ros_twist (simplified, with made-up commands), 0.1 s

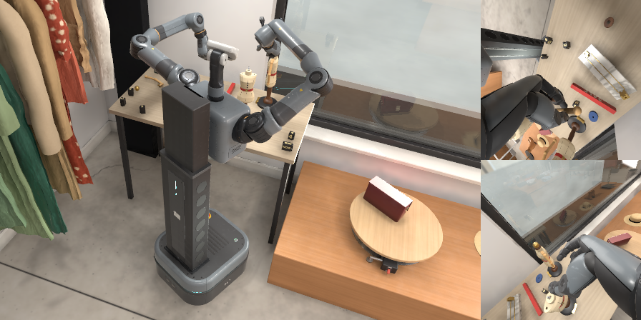R 477 107 461, 20 70 -69, 82 -50 -27, 30, tips 17 15 124, 26 78 125, 6 44 75, -13 40 67. L 458 440 287, 73 -23 -64, 68 33 66, 0, tips 16 -35 124, 24 -57 125, 6 -45 64, -14 -43 56. Base. Camera -967 -1007 1428, 56 47 -68, 69 -72 8

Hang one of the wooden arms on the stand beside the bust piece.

right_twist: {linear: {x: 0.000, y: 0.000, z: 0.000}, angular: {x: 0.00, y: 0.00, z: 0.00}}
right_gripper: {position: 0.030}
right_thumb: {thumb_x: 0.000, thumb_y: 0.000, thumb_z: 0.000}
right_index: {index_x: 0.000, index_y: 0.000, index_z: 0.000}
right_middle: {middle_x: 0.000, middle_y: 0.000, middle_z: 0.000}
right_ring: {ring_x: 0.000, ring_y: 0.000, ring_z: 0.000}
left_twist: {linear: {x: 0.057, y: -0.175, z: 0.123}, angular: {x: -0.48, y: -0.25, z: 0.48}}
left_gripper: {position: 0.000}
left_thumb: {thumb_x: 0.000, thumb_y: 0.000, thumb_z: 0.000}
left_index: {index_x: 0.000, index_y: 0.000, index_z: 0.000}
left_middle: {middle_x: 0.000, middle_y: 0.000, middle_z: 0.000}
left_ring: {ring_x: 0.000, ring_y: 0.000, ring_z: 0.000}
cmd_vel: {linear: {x: 0.000, y: 0.000}, angular: {z: 0.00}}
